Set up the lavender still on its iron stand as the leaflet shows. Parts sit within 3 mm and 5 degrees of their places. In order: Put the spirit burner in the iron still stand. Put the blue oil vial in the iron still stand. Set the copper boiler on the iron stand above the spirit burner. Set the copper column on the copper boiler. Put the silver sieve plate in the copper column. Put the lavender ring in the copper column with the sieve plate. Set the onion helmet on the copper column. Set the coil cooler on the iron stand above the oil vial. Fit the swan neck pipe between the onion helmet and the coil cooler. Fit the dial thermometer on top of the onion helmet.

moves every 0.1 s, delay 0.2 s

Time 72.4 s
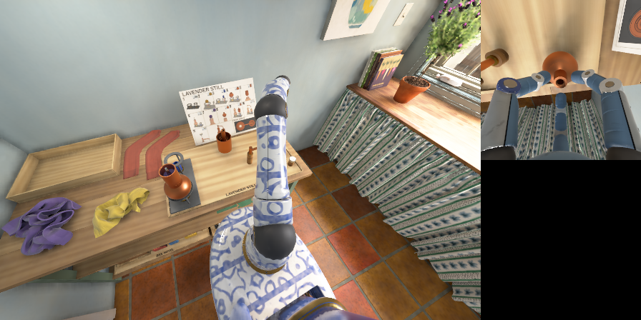C552 R541652424500600501529499596035t500474647i522513647m478513647e516569348

hold
hold
Rt500504500i497498500m503498500
Rt500506500i495497500m505497500
Rt500506500
Rt500506500i495497500m505497500
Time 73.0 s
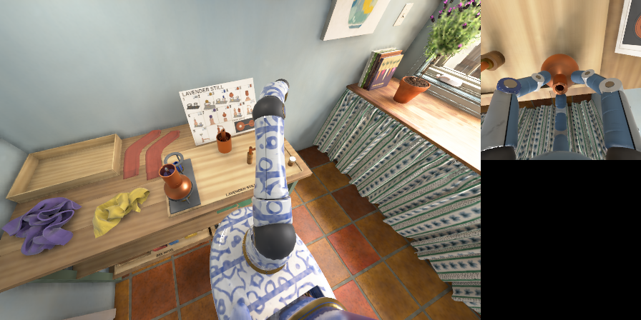C552 R542653424500600501529499596030t500478647i520512647m480512647e516570348

Rt500506500i495497500m505497500
Rt500501500i495497500m505497500
Rt500500499i495497499m501499499
Rt500506497i495497497m505496497
Rt500512495i490494494m511493494
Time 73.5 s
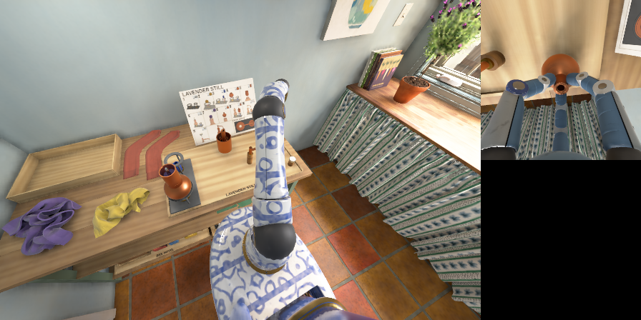C552 R542653424500600501529499596020t500482648i515509648m484510648e516570348

Rt500516493i484491490m517490490
R500497499t500515493m518490490
R495487495m518489490
R489477490
R478472482500500499500
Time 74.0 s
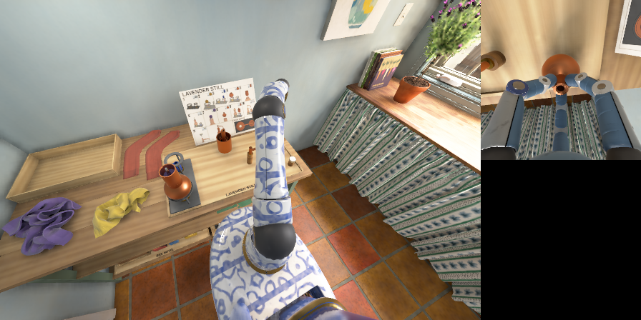C553 R541651423500600501529499596017t500484647i514508646m485510647e515568347

R469472474
R464472468
R463474467
R463476468
R462476467
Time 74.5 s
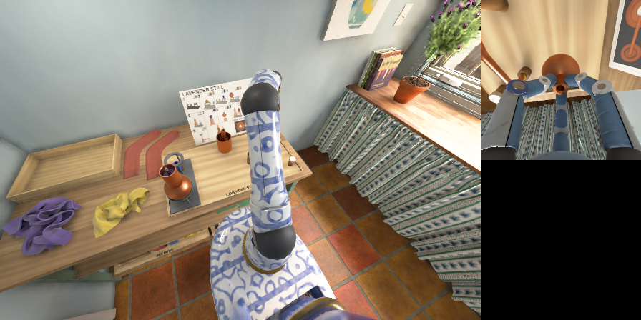C552 R525637410501600502529498596017t500484647i514508646m485510647e505551333

R462476467
R462477467m517488490
R461477467
R462477467
R462478467
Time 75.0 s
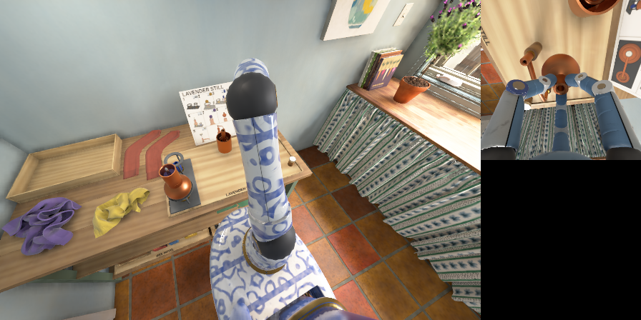C552 R503624391501600502529498596017t500484647i514508646m485509647e500538314

R461478466
R461479467
R461478466
R462479467
R462479466
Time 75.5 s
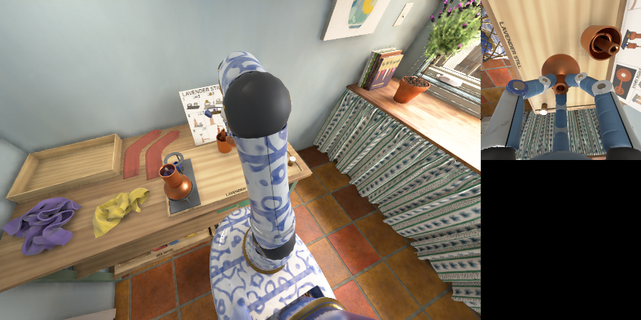C552 R485614375501600502529498596017t500484647i513508646m485509647e501531297

R461480467
R461479466
R461480466
R462480467
R461481467
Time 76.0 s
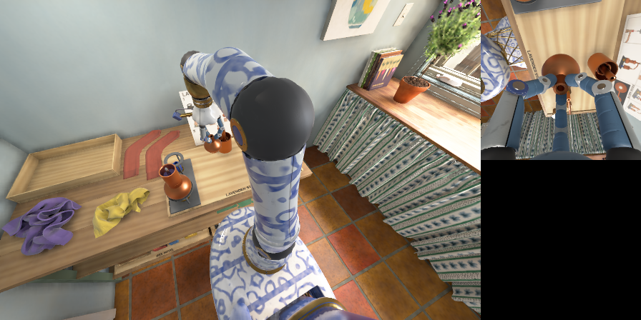C552 R464603358501600502529498596017t500484647i513508646m485509647e504528287

R462482467m517487490
R461482466
R461482466
R462485467
R465488469
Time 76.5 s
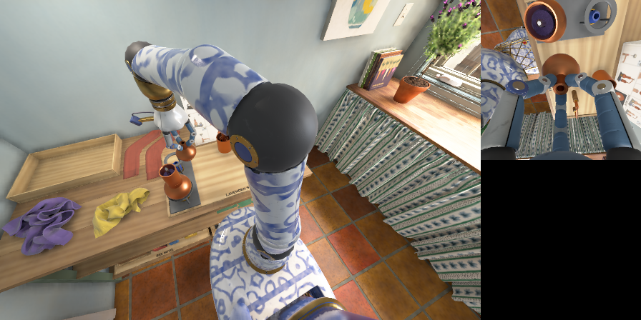C552 R441593338501600502529498596017t500484647i513508646m485509647e503528284

R473496476
R482503485
R492504493
R498502498
hold
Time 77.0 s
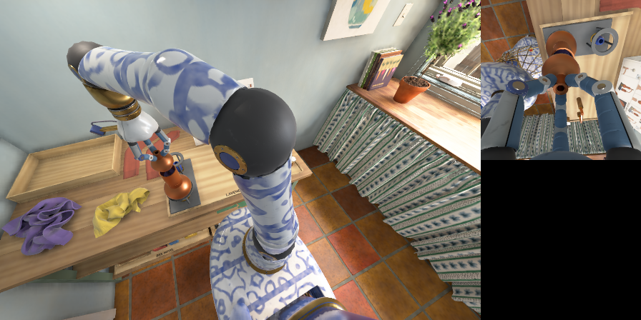C552 R430592329501600502529498596017t500484647i513508646m485509647e498529284

hold
hold
R499504503499500500500
R498510506499500499500
R498515505
